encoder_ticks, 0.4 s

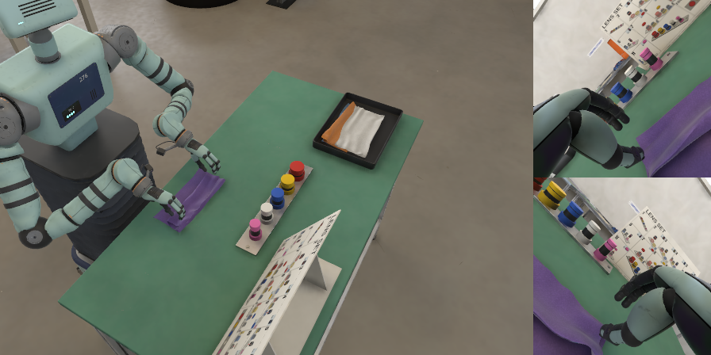R joints 31 29 -50 120 13 -99 95, 470 -82 53, 40 0 -92, 92 0 40, 34, tips 13 16 104, 18 62 105, 3 63 105. L joints 24 32 -45 126 13 -95 89, 459 118 55, 40 0 -92, -92 -1 -40, 34, tips 12 -16 104, 18 -63 105, 3 -63 105. Torso joints 256. Base. Camera 1078 -609 1103, -31 57 -76, 88 48 0
2396,2378,1478,3419,2202,926,3123,34,13,16,104,18,62,105,3,63,105,2323,2415,1539,3476,2191,963,3066,34,12,-16,104,18,-63,105,3,-63,105,256,0,0,2048

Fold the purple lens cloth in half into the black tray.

2428,2310,1591,3385,2416,790,3071,33,13,16,104,18,62,105,4,63,105,2385,2370,1636,3438,2449,831,3003,33,12,-17,104,18,-62,105,3,-62,105,256,0,0,2048
